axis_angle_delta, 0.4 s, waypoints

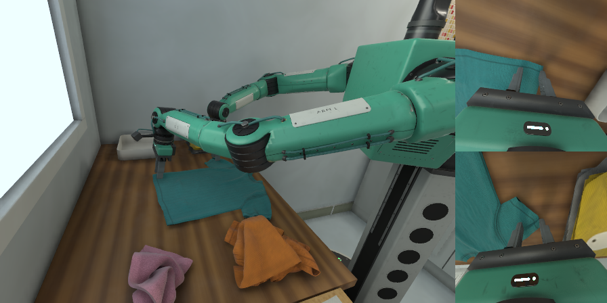R 611 -143 807, 0 -1 -100, 59 -81 1, 35. L 777 69 809, 14 9 -99, 58 -81 1, 35. Base. Camera 439 717 1227, 13 -90 -41, -98 -17 8

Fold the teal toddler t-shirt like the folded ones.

right position: 0.3 0.3 -1.0; rotation: 0.36 -0.93 -0.07 0.2
left position: 0.2 -0.2 -1.1; rotation: -0.76 0.65 -0.02 0.5
base: 0.0 0.0 0.0
